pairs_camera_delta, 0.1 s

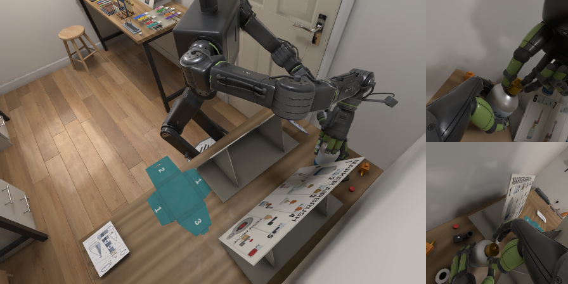R 419 10 793, 10 60 80, -54 70 -46, 41, tips 15 17 124, 24 73 126, 7 73 125, -10 39 62, -22 40 57. L 430 53 857, -49 87 -7, -81 -42 40, 59, tips 15 -10 124, 21 -83 125, 5 -85 125, -12 -84 121, -28 -80 109. Base. Camera 825, -9 -59 -80

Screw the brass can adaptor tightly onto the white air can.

R: position x=+0 y=+0 z=-1 rotation rx=-0.8 ry=-5.7 rz=-7.6 grip=-2 thumb thumb_x=+0 thumb_y=+2 thumb_z=+0 index index_x=+0 index_y=+0 index_z=+0 middle middle_x=+0 middle_y=+0 middle_z=+0 ring ring_x=+0 ring_y=+0 ring_z=+2 little little_x=+1 little_y=-1 little_z=+2 | L: position x=+0 y=+0 z=+0 rotation rx=-0.1 ry=+0.0 rz=+0.0 grip=-15 thumb thumb_x=+0 thumb_y=-22 thumb_z=-3 index index_x=+0 index_y=+11 index_z=-1 middle middle_x=+0 middle_y=+6 middle_z=-1 ring ring_x=+1 ring_y=+3 ring_z=+0 little little_x=+0 little_y=+0 little_z=+0 | base forward=+0 left=+0 turn_left=+0.0
